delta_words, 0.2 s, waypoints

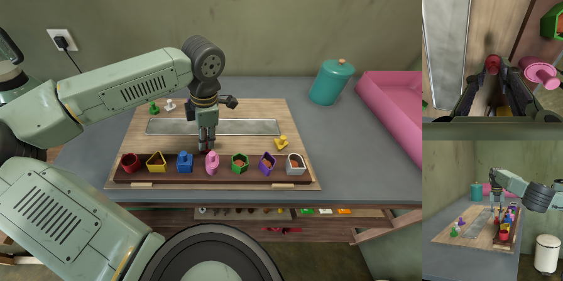R -18 419 356, 0 100 0, 25 0 -97, 26. Base. Head 0 50. Camera 1298, 0 76 65, 100 0 0

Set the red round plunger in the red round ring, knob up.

R down 1 tipaway 0 close 11 B500500500
